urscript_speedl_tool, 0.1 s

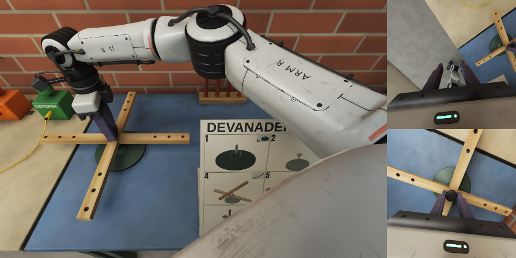R -254 408 353, 0 100 0, -20 0 98, 34. L -443 162 17, 0 100 0, 45 0 89, 54. Base. Head -31 48. Camera 507, 0 74 67, 100 0 0

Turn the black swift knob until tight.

speedl(in_tool([0.000, 0.000, 0.000, 0.00, 0.00, 0.00]), a=5) # right
rq_move(162) # right
speedl(in_tool([0.000, 0.000, 0.000, 0.00, 0.00, 0.00]), a=5) # left
rq_move(147) # left
set_base([0.000, 0.000, 0.00])
set_head([0.00, 0.00])
